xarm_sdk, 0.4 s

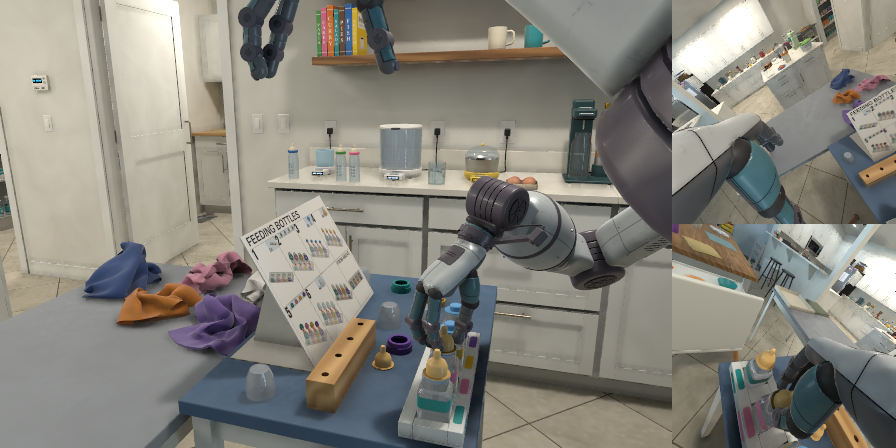R 591 -45 119, 1 1 -100, 74 67 1, 28, tips 21 32 152, 31 79 155, 5 81 154. L 715 213 567, 0 0 -100, -100 0 0, 119, tips 22 14 152, 30 -130 154, 6 -130 154. Base. Camera 529 785 535, 29 -93 -25, -96 -29 -2
right.set_servo_cartesian([591.2, -45.3, 118.7, 179.2, -0.4, 132.4])
right.set_gripper_position(198)
right.move_thumb(21.1, 32.0, 152.3)
right.move_index(30.5, 79.3, 155.0)
right.move_middle(5.2, 80.8, 154.3)
left.set_servo_cartesian([715.5, 213.0, 567.5, 180.0, 0.0, -89.9])
left.set_gripper_position(850)
left.move_thumb(21.6, 13.5, 151.9)
left.move_index(29.9, -129.7, 153.6)
left.move_middle(5.8, -130.2, 154.5)
base.move(0.0, 0.0, 0.0)

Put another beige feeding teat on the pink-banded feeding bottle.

right.set_servo_cartesian([591.6, -45.6, 138.0, 179.2, -0.4, 132.4])
right.set_gripper_position(363)
right.move_thumb(20.9, 20.1, 153.3)
right.move_index(30.1, 94.5, 154.9)
right.move_middle(5.2, 94.3, 154.3)
base.move(-0.1, 0.1, 0.0)
